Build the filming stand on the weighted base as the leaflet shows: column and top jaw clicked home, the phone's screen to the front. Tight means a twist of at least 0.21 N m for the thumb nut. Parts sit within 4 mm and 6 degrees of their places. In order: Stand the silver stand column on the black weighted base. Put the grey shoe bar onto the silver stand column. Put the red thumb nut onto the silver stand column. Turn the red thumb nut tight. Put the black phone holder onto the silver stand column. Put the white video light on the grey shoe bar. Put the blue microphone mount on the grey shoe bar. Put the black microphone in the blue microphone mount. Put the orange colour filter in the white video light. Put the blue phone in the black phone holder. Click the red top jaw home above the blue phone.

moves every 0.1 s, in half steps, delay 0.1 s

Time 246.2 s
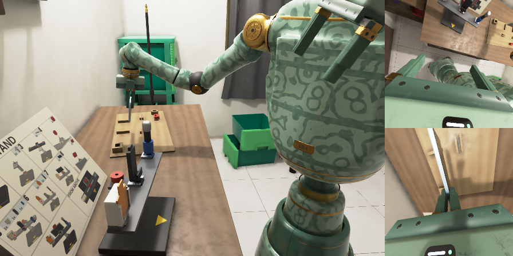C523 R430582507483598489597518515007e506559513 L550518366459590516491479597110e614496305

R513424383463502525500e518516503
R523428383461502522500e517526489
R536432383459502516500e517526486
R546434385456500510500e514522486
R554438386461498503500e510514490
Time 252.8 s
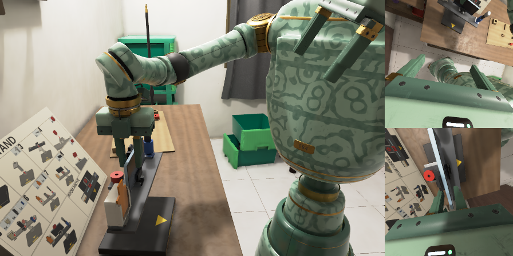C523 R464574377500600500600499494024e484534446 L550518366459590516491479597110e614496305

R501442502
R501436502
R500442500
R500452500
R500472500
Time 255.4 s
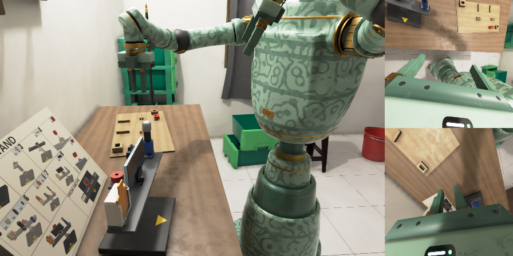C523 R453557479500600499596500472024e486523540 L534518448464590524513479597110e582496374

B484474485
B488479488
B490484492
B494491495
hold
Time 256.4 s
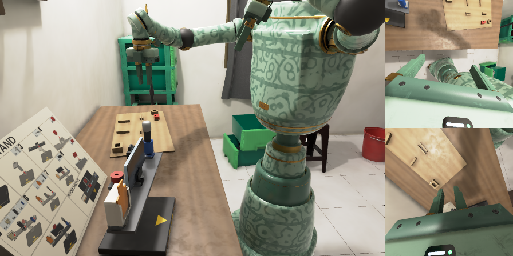C523 R453557497500600500595500468024e488523557 L533518463465590526517479596110e578496387

hold
R502490524497490503536
R503484554492476509500
R506498583487462516500
R510518600488450523500
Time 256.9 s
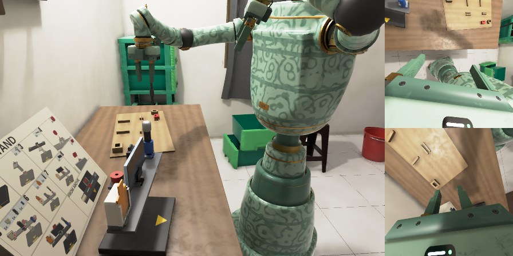C523 R453556507494600494599505484060e489527571 L533518463465590526517479596110e578496387

R512538604490440529500e547588624
R514552600493436536500
R515558594501436543500
R515558588508436545500
R514558581514438545500e598554595
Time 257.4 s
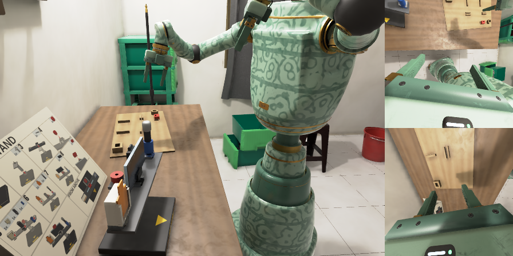C523 R457569533466592479583539539060e507549602 L533518463465590526517479596110e578496387

R513560580519440546500e603536592
R513562580525442544500e602510590
R513566580533444543500
R513570580538446544500
R512574581541448541500
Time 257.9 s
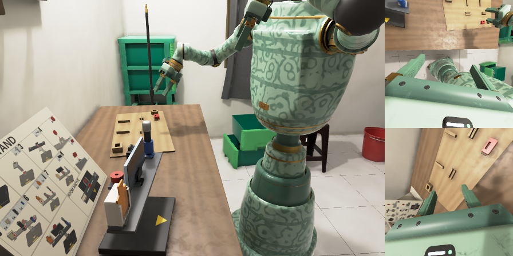C523 R459585553444579476536549579060e534550626 L533518463465590526517479596110e578496387

R507578585547452539500e571472546
R503582586549456538500e561488528
R496582581545464533500e550504514
R491576572538472528500e537518501
R488562551529480520500e525526493
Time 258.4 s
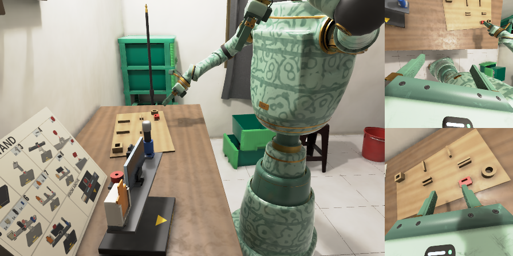C523 R459606575427566481487514598060e549547633 L533518463465590526517479596110e578496387

R487546531520488512500
R491526515511496507500
hold
hold
hold
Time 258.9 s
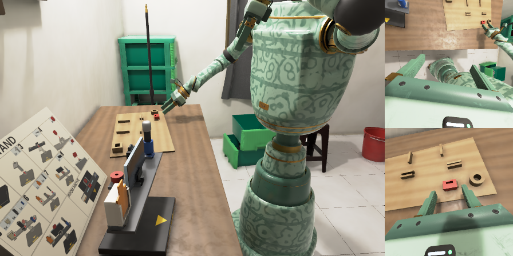C523 R456614581423561483478500598060e550551632 L533518463465590526517479596110e578496387

hold
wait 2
R486510499500502500500
R471520496
R464524493500502500500
R465524495
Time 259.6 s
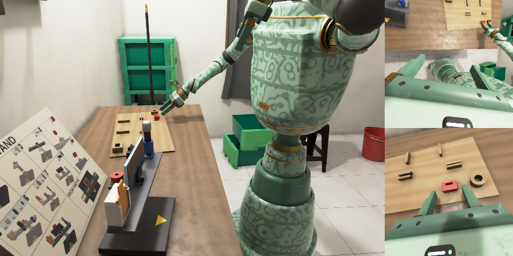C523 R452617580423561484480500598060e547555628 L533518463465590526517479596110e578496387

R473520496
R483512495
R493506498
hold
hold
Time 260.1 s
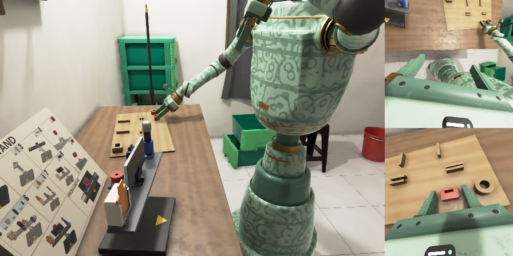C523 R446621579423561484480500598060e544558625 L533518463465590526517479596110e578496387

R502498499500500500460
R500498500500500500460
R500500500500500500460
R501500502500500500490
R503498500500500500490
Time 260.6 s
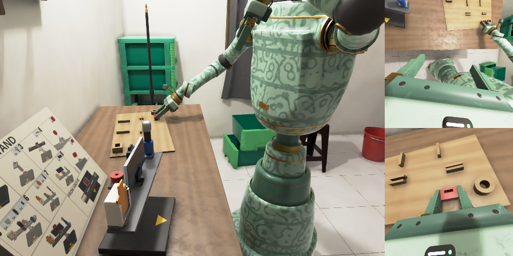C523 R446621579423562484480500598039e544558625 L533518463465590526517479596110e578496387

R500498500500500500490
R500500500
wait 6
R501498502
hold
hold
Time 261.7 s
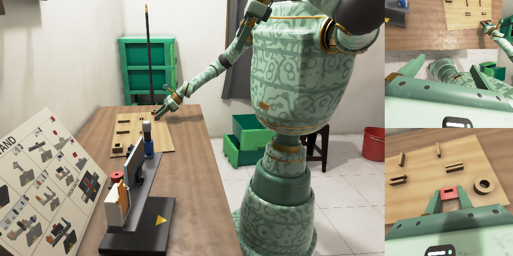C523 R447621579423562484480500598039e544557625 L533518463465590526517479596110e578496387

R500500500
hold
R500494500
R501470502
R501446502
R500434500
R500438500
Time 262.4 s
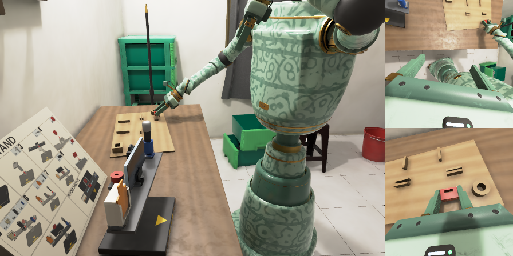C523 R447612579423562484480500598039e542550630 L533518463465590526517479596110e578496387

R499460498e494474512
hold
hold
hold
B501503500
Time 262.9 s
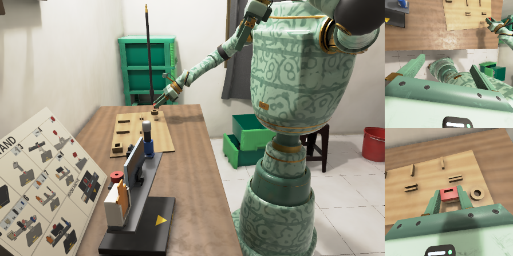C523 R447607579423562484480500598039e541547631 L533518463465590526517479596110e578496387

B504511500
R502498499 B508524500
B512536500
B516545501
B518552501
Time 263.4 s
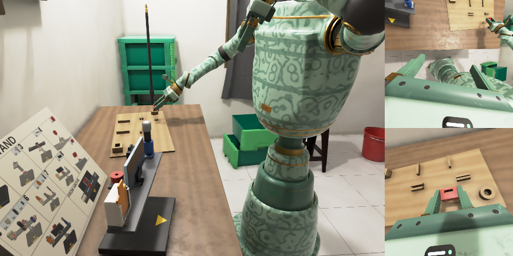C523 R448607567423562484480500598039e543547616 L534518450465590526517479596110e580496371

B520557501
B521558501
B520557500
B518553500
B515545501
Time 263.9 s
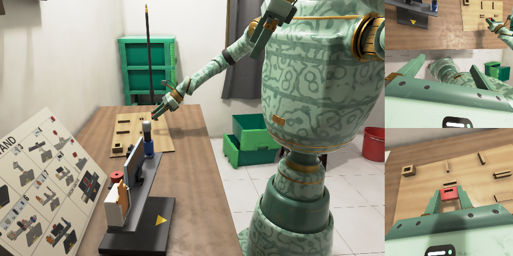C523 R450607533423562484480500598039e545547583 L537519417465590526517479596110e583496339

B512535501
B508523500
B504510500
hold
hold
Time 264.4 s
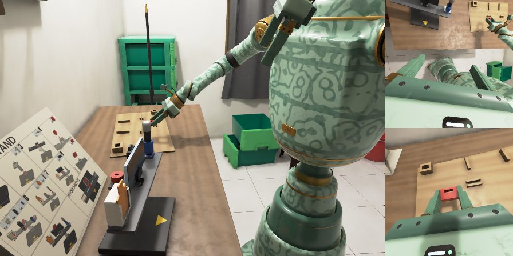C523 R451606519423562484480500598039e546547572 L538519403465590526516478596110e584496328

hold
hold
hold
hold
R498484488
